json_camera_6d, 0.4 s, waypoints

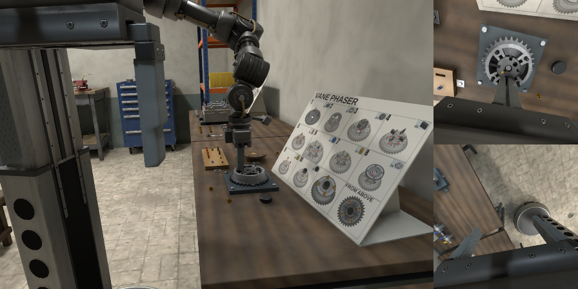R -106 3 209, 3 96 28, -99 0 10, 110. L 71 64 831, 3 96 28, 9 27 -96, 4. Base. Camera 352, -3 -96 -27
{"right": {"position": [-0.106, 0.003, 0.209], "rotation": [-0.100, 0.279, -0.955, -0.995, 0.000, 0.104], "gripper": 0.110}, "left": {"position": [0.071, 0.064, 0.831], "rotation": [0.996, -0.055, 0.074, 0.086, 0.273, -0.958], "gripper": 0.004}, "base": [0.000, 0.000, 0.000]}

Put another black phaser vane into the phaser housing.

{"right": {"position": [-0.106, 0.002, 0.209], "rotation": [-0.100, 0.279, -0.955, -0.995, 0.001, 0.104], "gripper": 0.110}, "left": {"position": [0.071, 0.066, 0.831], "rotation": [0.996, -0.056, 0.073, 0.086, 0.273, -0.958], "gripper": 0.019}, "base": [0.000, 0.000, -0.001]}
